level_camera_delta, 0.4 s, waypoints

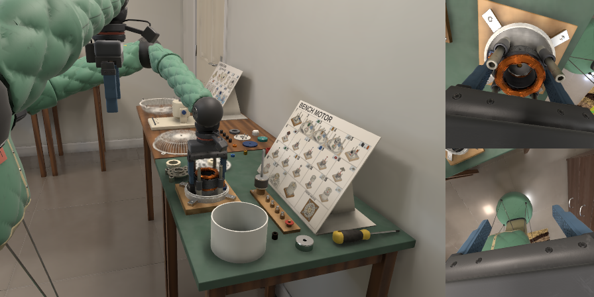R -224 171 733, 0 100 0, 22 0 -98, 110. L -36 469 987, 0 100 0, -95 0 -30, 87. Camera 540, 1 35 94, 100 -3 0

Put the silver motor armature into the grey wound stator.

R500500500 L499484500
